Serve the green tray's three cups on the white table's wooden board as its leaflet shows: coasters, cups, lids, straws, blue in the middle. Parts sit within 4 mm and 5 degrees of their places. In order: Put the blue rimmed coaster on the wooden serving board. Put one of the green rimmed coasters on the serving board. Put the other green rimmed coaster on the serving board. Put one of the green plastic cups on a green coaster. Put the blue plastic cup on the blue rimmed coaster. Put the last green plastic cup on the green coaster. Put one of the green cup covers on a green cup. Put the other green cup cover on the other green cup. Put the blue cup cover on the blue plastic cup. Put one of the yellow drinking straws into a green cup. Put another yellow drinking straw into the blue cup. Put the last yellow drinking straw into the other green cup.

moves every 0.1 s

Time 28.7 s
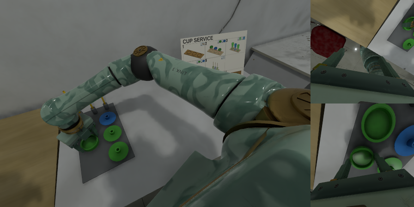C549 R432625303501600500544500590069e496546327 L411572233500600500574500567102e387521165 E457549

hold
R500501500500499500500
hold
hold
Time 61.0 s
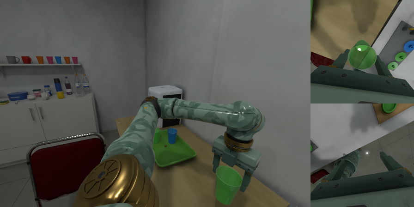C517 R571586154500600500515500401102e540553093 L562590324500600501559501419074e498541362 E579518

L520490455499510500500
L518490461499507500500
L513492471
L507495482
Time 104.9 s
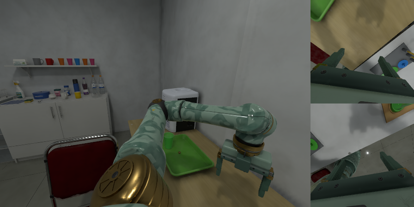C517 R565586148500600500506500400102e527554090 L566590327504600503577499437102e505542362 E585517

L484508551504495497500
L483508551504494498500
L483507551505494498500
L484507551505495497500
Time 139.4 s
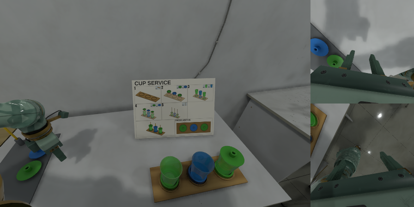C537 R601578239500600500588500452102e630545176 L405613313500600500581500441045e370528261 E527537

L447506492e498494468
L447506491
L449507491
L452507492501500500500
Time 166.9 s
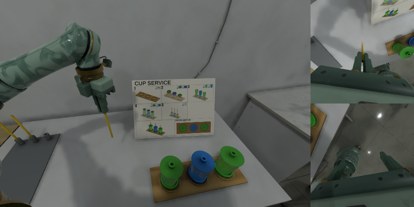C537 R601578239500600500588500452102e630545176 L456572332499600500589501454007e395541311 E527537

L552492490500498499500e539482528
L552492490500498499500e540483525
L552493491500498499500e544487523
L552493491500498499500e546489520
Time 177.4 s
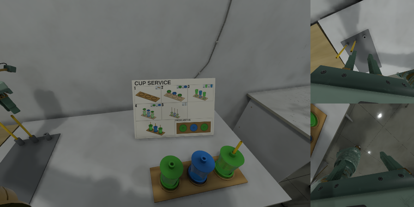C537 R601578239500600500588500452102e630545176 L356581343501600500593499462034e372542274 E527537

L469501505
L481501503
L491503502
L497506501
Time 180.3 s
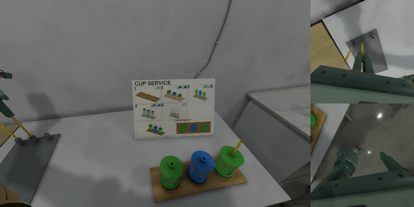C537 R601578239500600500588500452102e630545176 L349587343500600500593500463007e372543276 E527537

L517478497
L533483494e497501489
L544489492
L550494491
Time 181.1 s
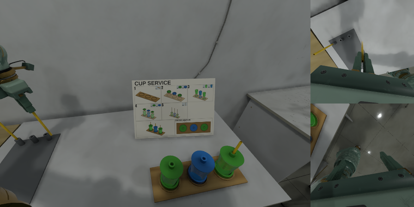C537 R601578239500600500588500452102e630545176 L385577338499600501593501463007e371540269 E527537

L553495491499500499500
L553494492
L553493492
L553493491499499499500
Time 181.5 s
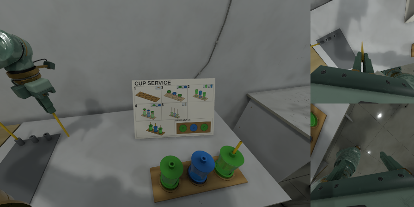C537 R601578239500600500588500452102e630545176 L405575335499600501593501463007e372538275 E527537

L553493490
L553492491
L553491491
L553492490
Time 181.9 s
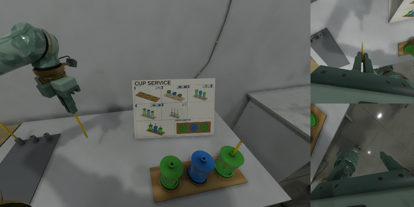C537 R601578239500600500588500452102e630545176 L428571331499600501593501464007e378538288 E527537

L552492490
L552491490499500500500e531503544
L552491490e534495540
L551492489e534487534
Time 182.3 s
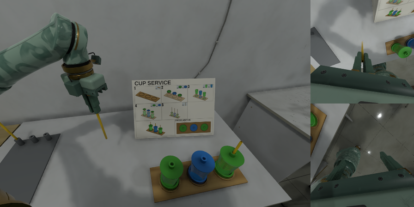C537 R601578239500600500588500452102e630545176 L454567327499600500593501464007e391539307 E527537

L551493488e538483531
L551493488500499499500e541481528
L552494488e544480525
L552494488
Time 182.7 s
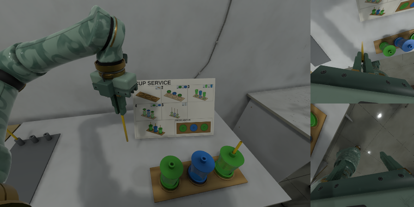C537 R601578239500600500588500452102e630545176 L477565322499600500594501465007e409530320 E527537

L551495487500500499500
L551496487
L552497487500499499500
L552497487e553492508
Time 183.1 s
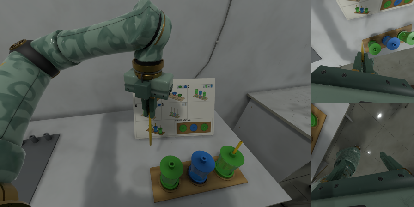C537 R601578239500600500588500452102e630545176 L500563316499600500594501465007e431523327 E527537

L552498487e552496505
L552498487e552497501
L552498487e552497497
L551497487e549496493
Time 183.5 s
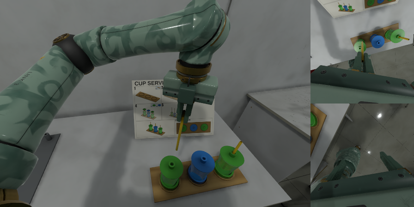C537 R601578239500600500588500452102e630545176 L523562311499600500594501466007e456521327 E527537

L547497488e547497490
L542497490500499499500e540499489
L530498493
L518499496
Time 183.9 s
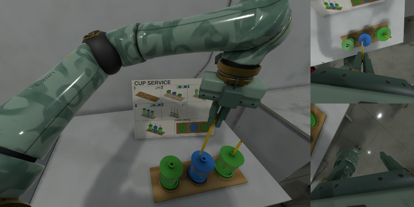C537 R601578239500600500588500452102e630545176 L541560307499600500594501466007e473519323 E527537

L508502499
L503505500
L500505500
hold
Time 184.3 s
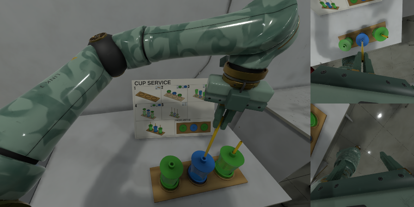C537 R601578239500600500588500452102e630545176 L544562306500600500594500466007e475521322 E527537

hold
hold
L500500500
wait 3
L500504500
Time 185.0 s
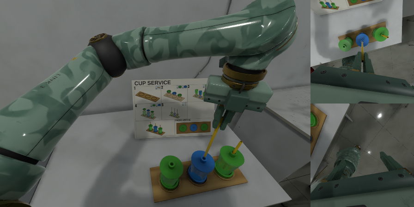C537 R601578239500600500588500452102e630545176 L544562306500600500594500466007e475521322 E527537

L501508500
L500510500
L500510500
L500510500
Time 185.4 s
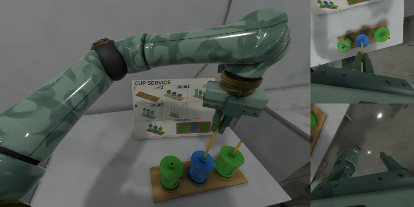C537 R601578239500600500588500452102e630545176 L544566307500600500594500466007e475524323 E527537

L499512500
L499520500
L500527500e500523504
L500530500e499527504
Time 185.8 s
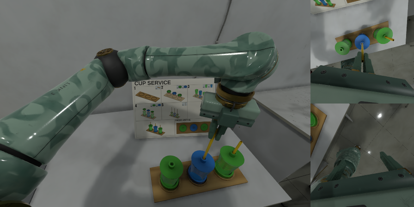C537 R601578239500600500588500452102e630545176 L544575307500600500594500466007e475530324 E527537

L499531500
L499530499
L500527499
L500521500
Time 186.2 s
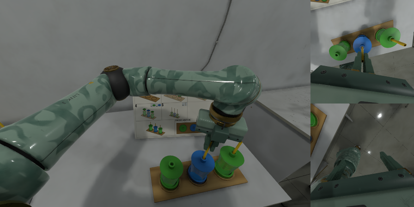C537 R601578239500600500588500452102e630545176 L544589307500600500594500466007e475541325 E527537

L500514500
L499511500
L499509500
hold
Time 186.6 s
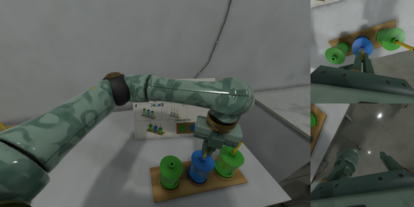C537 R601578239500600500588500452102e630545176 L544594307500600500594500466007e475544325 E527537

hold
hold
L500499499
L499497498
L499496498
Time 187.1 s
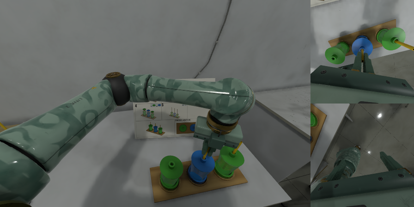C537 R601578239500600500588500452102e630545176 L544594306500600500594500466007e475544325 E527537

L499498498
L499501499
L500502500500500500517
hold
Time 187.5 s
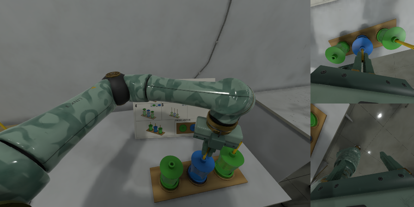C537 R601578239500600500588500452102e630545176 L543594306500600500594500466007e475544325 E527537

hold
hold
L499498499
L499489499e500496500
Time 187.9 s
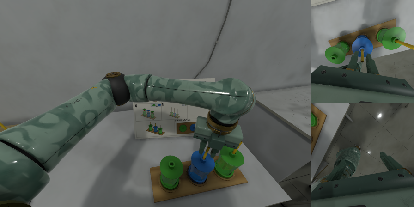C537 R601578239500600500588500452102e630545176 L544594306500600500594500466024e475544325 E527537

L499479500
L500470500
L497466500
L481472504
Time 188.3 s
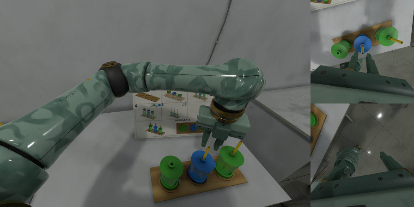C537 R601578239500600500588500452102e630545176 L543582306500600500594500466024e474535325 E527537

L464481509500500500510e465490510
L453490512
L449496513
L448498514
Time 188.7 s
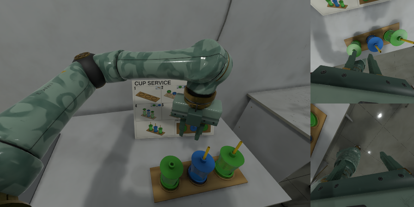C537 R601578239500600500588500452102e630545176 L524577311501600500594499466034e455532329 E527537

L448500514e447504502
L448501514e448506498
L448501514e446506494
L448501514e447505489
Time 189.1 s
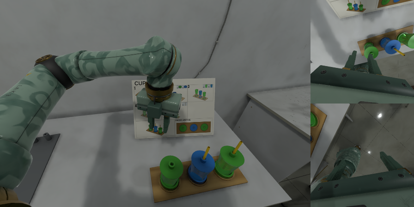C537 R601578239500600500588500452102e630545176 L501576317501600500594499466034e431534328 E527537

L447501514500499501500e448507485
L448501513e449506481
L448502514e451507477
L448502514e453506473
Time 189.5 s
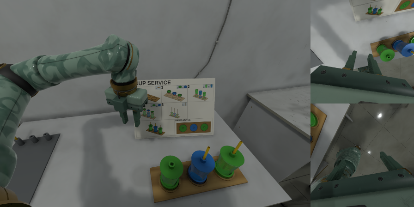C537 R601578239500600500588500452102e630545176 L479577323501600500594499467034e408537320 E527537

L447502514
L447502513
L447502513500499500500
L448501513
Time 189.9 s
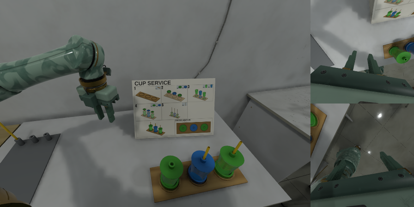C537 R601578239500600500588500452102e630545176 L456578329501600500595499468034e389539305 E527537

L447501512
L447502510
L447502509
L447501508
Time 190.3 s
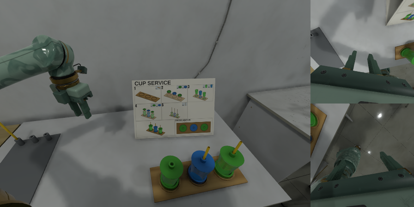C537 R601578239500600500588500452102e630545176 L432578333501600500595499468034e378539289 E527537

L446501507500499501500
L446501506e488503472
L446501505e491506476
L446501504
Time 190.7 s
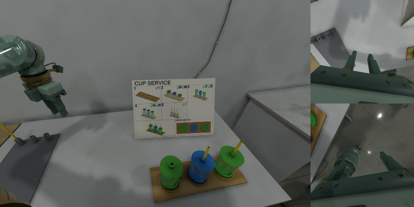C537 R601578239500600500588500452102e630545176 L409578336501600499595499469034e372540276 E527537

L446501504
L446501503501499501500
L447502503
L447502503e498507492
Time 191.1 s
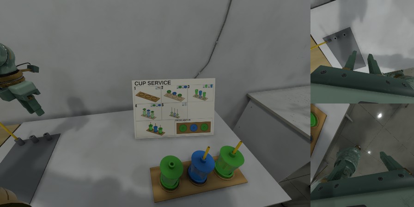C537 R601578239500600500588500452102e630545176 L385579337500600500595500469034e371541269 E527537

L446502503e500509499
L446502503
L446502503
L447502503501499501500
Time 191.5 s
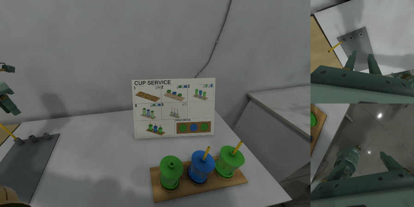C537 R601578238500600500588500452102e630545175 L361579338501600499595499469034e371543269 E527537

L447502503
L450503503501500501500
L457503503
L469502502
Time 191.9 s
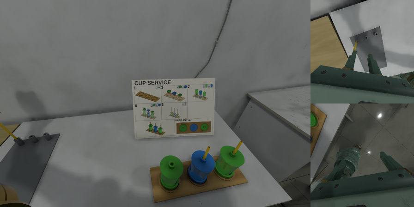C537 R601578239500600500588500452102e630545176 L340581339502600500595498470034e373542278 E527537

L481502502
L490504501
L497505501
L499504500
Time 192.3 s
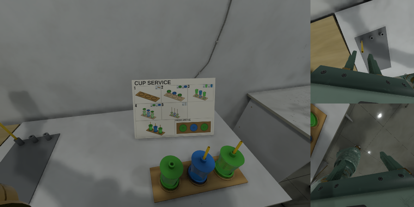C537 R601578239500600500588500452102e630545176 L334583339500600500595500470034e374542281 E527537

hold
L500500500
hold
hold
L500508500
